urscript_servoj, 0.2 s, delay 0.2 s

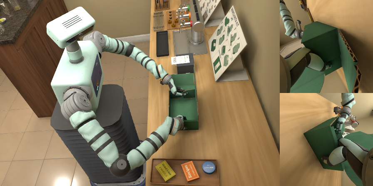R joints 39 48 -44 99 84 -51 -41, 507 -134 30, 43 4 -90, 4 100 6, 7, tips 12 33 102, 18 53 104, 4 53 104. L joints 32 43 -48 104 31 -24 -42, 527 89 46, 88 -7 -47, 7 100 0, 0, tips 12 -33 104, 18 -42 105, 3 -43 103. Torso joints 256. Base. Camera 490 -917 1116, -15 69 -71, 98 4 -18
servoj([0.6781, 0.8372, -0.7703, 1.7329, 1.4605, -0.8960, -0.7200]) # right
rq_move(232) # right
set_thumb([0.012, 0.033, 0.102]) # right
set_index([0.018, 0.053, 0.104]) # right
set_middle([0.004, 0.053, 0.104]) # right
servoj([0.5517, 0.7457, -0.8359, 1.8159, 0.5385, -0.4265, -0.7384]) # left
rq_move(255) # left
set_thumb([0.012, -0.033, 0.104]) # left
set_index([0.018, -0.042, 0.105]) # left
set_middle([0.003, -0.043, 0.103]) # left
set_torso([0.256])
set_base([0.000, 0.000, 0.0000])

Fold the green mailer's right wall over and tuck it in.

servoj([0.6933, 0.8283, -0.7939, 1.7479, 1.3674, -0.9305, -0.6500]) # right
rq_move(255) # right
set_thumb([0.017, 0.053, 0.093]) # right
set_index([0.017, 0.037, 0.098]) # right
set_middle([0.004, 0.042, 0.100]) # right
servoj([0.5052, 0.7154, -0.8162, 1.7814, 0.4440, -0.3425, -0.7932]) # left
set_thumb([0.017, -0.064, 0.086]) # left
set_index([0.015, -0.019, 0.092]) # left
set_middle([0.004, -0.035, 0.099]) # left
set_torso([0.255])
